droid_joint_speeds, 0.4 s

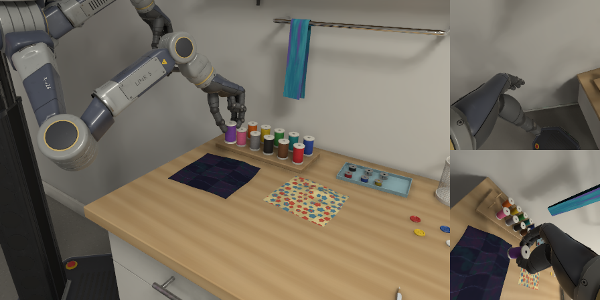R joints 54 51 -64 103 42 -77 -12, 543 -237 1034, 19 -23 -96, 82 57 3, 23, tips 15 26 124, 24 64 125, 6 64 125, -10 43 56, -22 41 51. L joints -90 84 61 109 -114 -91 40, 383 92 1171, 4 -6 -100, -46 -88 4, 96, tips 15 12 123, 21 -106 124, 4 -106 125, -13 -107 122, -28 -104 102. Torso joints 658. Camera 401 -1060 1364, 14 89 -43, 99 -15 0

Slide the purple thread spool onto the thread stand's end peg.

[-0.59, 0.12, -0.05, -0.16, -0.11, 0.06, 0.30, 0.91, 0.000, 0.000, 0.000, 0.000, 0.000, 0.000, 0.000, 0.000, 0.000, 0.000, 0.000, 0.000, 0.000, 0.000, 0.000, 0.00, 0.00, 0.00, 0.00, 0.00, 0.00, 0.00, 0.00, 0.000, 0.000, 0.000, 0.000, 0.000, 0.000, 0.000, 0.000, 0.000, 0.000, 0.000, 0.000, 0.000, 0.000, 0.000, 0.002]
